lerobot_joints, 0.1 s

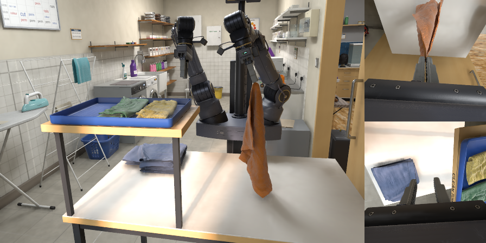R joints -2 1 17 90 -24 82 -71, 422 -218 1272, 26 0 -97, 97 0 26, 33. L joints -51 53 -59 42 4 107 -84, 529 88 1269, 0 34 -94, -100 0 0, 2. Torso joints 589. Base. Camera 1675 105 1415, -93 -25 -27, -25 97 -3
{"right_j1.pos": -2.4, "right_j2.pos": 1.4, "right_j3.pos": 17.2, "right_j4.pos": 89.6, "right_j5.pos": -24.4, "right_j6.pos": 81.6, "right_j7.pos": -71.2, "right_grip.pos": 30, "left_j1.pos": -51.2, "left_j2.pos": 53.1, "left_j3.pos": -58.9, "left_j4.pos": 42.2, "left_j5.pos": 3.7, "left_j6.pos": 107.0, "left_j7.pos": -84.2, "left_grip.pos": 2, "t1.pos": 588.7, "forward.pos": 0.0, "left.pos": 0.0, "turn_left.pos": 0.0}

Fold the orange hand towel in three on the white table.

{"right_j1.pos": -2.4, "right_j2.pos": 1.5, "right_j3.pos": 17.2, "right_j4.pos": 89.6, "right_j5.pos": -24.4, "right_j6.pos": 81.6, "right_j7.pos": -71.2, "right_grip.pos": 30, "left_j1.pos": -51.2, "left_j2.pos": 53.1, "left_j3.pos": -58.9, "left_j4.pos": 42.2, "left_j5.pos": 3.6, "left_j6.pos": 106.9, "left_j7.pos": -84.3, "left_grip.pos": 3, "t1.pos": 588.7, "forward.pos": 0.1, "left.pos": 0.1, "turn_left.pos": 0.0}
